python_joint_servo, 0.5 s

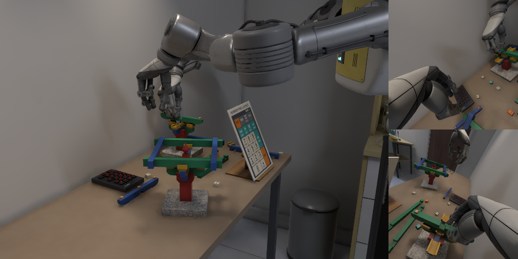R joints 40 54 -34 93 93 -69 -26, 643 -272 939, -17 12 -98, 49 87 2, 9, tips 16 38 134, 26 63 136, 7 64 135, -11 46 61. L joints 69 43 -68 108 53 -64 49, 675 29 1043, -1 0 -100, -82 57 0, 25, tips 15 -30 134, 26 -71 136, 7 -72 136, -11 -43 71. Torso joints 791. Base. Camera 540 1076 1288, 2 -96 -29, -100 -2 0
right.servo_j([0.697, 0.934, -0.595, 1.616, 1.616, -1.210, -0.455])
right.gripper.move(0.009)
right.move_thumb(0.016, 0.038, 0.134)
right.move_index(0.026, 0.063, 0.136)
right.move_middle(0.007, 0.064, 0.135)
right.move_ring(-0.011, 0.046, 0.061)
left.servo_j([1.209, 0.757, -1.188, 1.886, 0.923, -1.114, 0.848])
left.gripper.move(0.025)
left.move_thumb(0.015, -0.030, 0.134)
left.move_index(0.026, -0.071, 0.136)
left.move_middle(0.007, -0.072, 0.136)
left.move_ring(-0.011, -0.043, 0.071)
torso.move(0.791)
base.move(0.000, 0.000, 0.000)

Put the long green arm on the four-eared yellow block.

right.servo_j([0.692, 0.929, -0.594, 1.603, 1.619, -1.206, -0.466])
right.gripper.move(0.000)
right.move_thumb(0.018, 0.053, 0.130)
right.move_index(0.024, 0.054, 0.133)
right.move_middle(0.007, 0.059, 0.133)
right.move_ring(-0.011, 0.045, 0.061)
left.move_thumb(0.015, -0.029, 0.134)
left.move_middle(0.007, -0.072, 0.135)
